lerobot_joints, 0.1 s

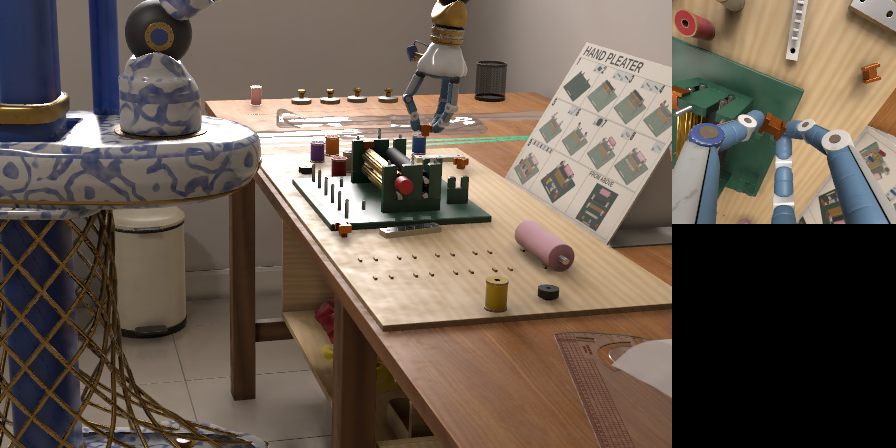R joints -9 40 6 86 -3 60 12, 545 121 921, -10 -1 -99, 99 7 -10, 18, tips 0 -31 149, 9 5 147, -9 5 147. Torso joints 535. Base. Camera 325 -1908 1338, 2 96 -29, 100 -2 2
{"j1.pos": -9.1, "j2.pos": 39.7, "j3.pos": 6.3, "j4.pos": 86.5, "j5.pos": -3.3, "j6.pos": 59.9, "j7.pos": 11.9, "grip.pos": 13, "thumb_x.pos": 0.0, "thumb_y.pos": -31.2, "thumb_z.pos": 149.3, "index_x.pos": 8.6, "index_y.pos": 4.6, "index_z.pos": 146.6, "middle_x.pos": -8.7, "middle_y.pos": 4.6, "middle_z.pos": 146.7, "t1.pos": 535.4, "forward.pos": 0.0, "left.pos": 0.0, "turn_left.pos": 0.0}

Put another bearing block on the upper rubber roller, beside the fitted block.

{"j1.pos": -8.8, "j2.pos": 34.8, "j3.pos": 2.2, "j4.pos": 93.3, "j5.pos": 3.2, "j6.pos": 58.8, "j7.pos": 28.3, "grip.pos": 2, "thumb_x.pos": 0.0, "thumb_y.pos": -26.5, "thumb_z.pos": 148.3, "index_x.pos": 7.0, "index_y.pos": 1.4, "index_z.pos": 145.5, "middle_x.pos": -7.7, "middle_y.pos": 1.0, "middle_z.pos": 145.5, "t1.pos": 535.4, "forward.pos": 0.0, "left.pos": 0.0, "turn_left.pos": 0.0}
